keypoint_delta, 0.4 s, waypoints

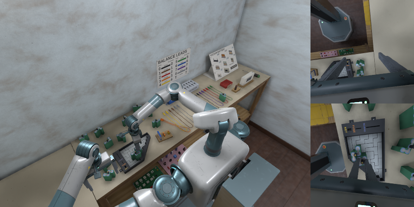R -171 1006 676, 0 100 0, -37 0 93, 20. L -297 837 380, 0 100 0, -80 0 -60, 128. Base. Camera 1093, -3 66 75, 100 5 0

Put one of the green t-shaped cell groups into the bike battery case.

R504468503501500500501500500 L500500500500500500500500500 B500500500
